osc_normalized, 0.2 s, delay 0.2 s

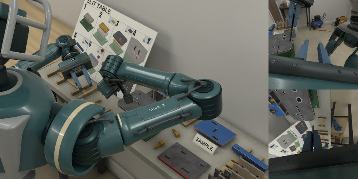R 417 -69 189, 47 30 -83, -87 30 -39, 4. L 410 55 166, -54 -81 -23, -78 58 -23, 26. Base. Camera -498 -694 1070, 67 40 -62, 52 -86 0

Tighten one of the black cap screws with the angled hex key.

[0.029, -0.039, 0.003, -0.265, -0.043, 0.482, 1.00, 0.000, 0.000, 0.000, 0.000, 0.000, 0.000, 0.52, 0.000, 0.000, 0.000]
